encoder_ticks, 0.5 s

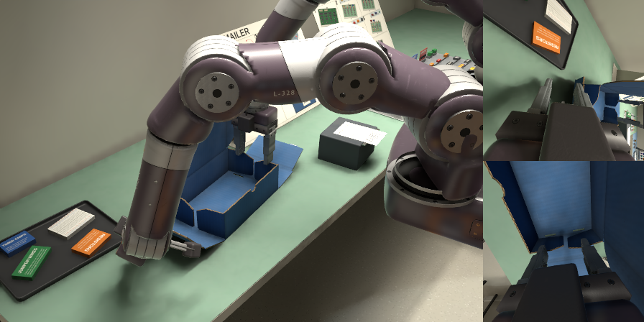R joints -18 49 25 74 0 33 -70, 492 -45 77, 0 -1 -100, 100 -3 0, 67. L joints 34 66 16 82 -88 -49 73, 538 314 60, 60 -50 -62, -2 -79 61, 45. Torso joints 773. Base. Camera -30 865 701, 44 -73 -52, -85 -52 0
1840,2605,2334,2885,2044,2419,1254,67,2438,2796,2229,2980,1051,1495,2875,45,773,0,0,2048

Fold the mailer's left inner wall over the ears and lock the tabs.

1841,2617,2335,2877,2049,2413,1246,67,2354,2732,2270,3062,1148,1442,2872,45,772,0,0,2048
